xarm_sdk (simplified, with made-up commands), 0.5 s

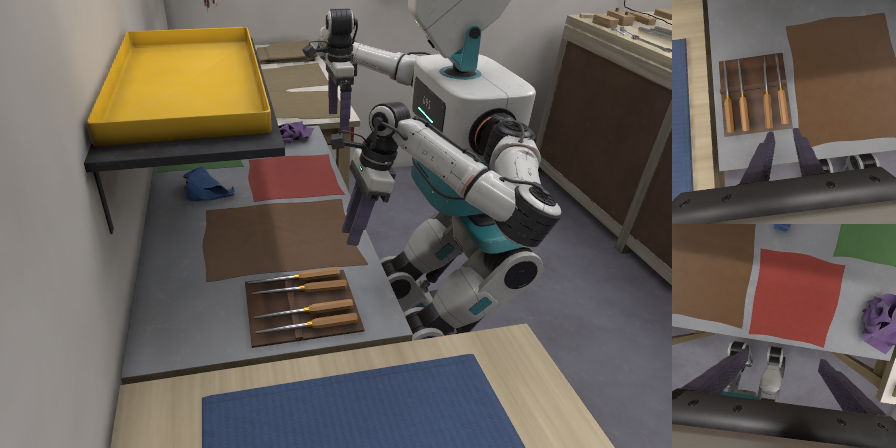R 335 -163 175, 0 0 -100, 0 -100 0, 128. L 415 300 118, 26 0 -97, 0 -100 0, 34. Base. Camera 657 1172 756, -19 -80 -56, -97 22 1
right.set_servo_cartesian([334.9, -162.9, 175.0, -180.0, 0.0, 0.0])
right.set_gripper_position(850)
left.set_servo_cartesian([415.2, 299.9, 118.4, 179.8, -14.8, -0.1])
left.set_gripper_position(224)
base.move(0.0, 0.0, 0.0)

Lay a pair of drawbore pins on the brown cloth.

right.set_servo_cartesian([334.9, -162.9, 174.9, -180.0, 0.0, -0.1])
left.set_servo_cartesian([459.1, 309.9, 93.6, 179.7, -12.6, -0.6])
left.set_gripper_position(383)
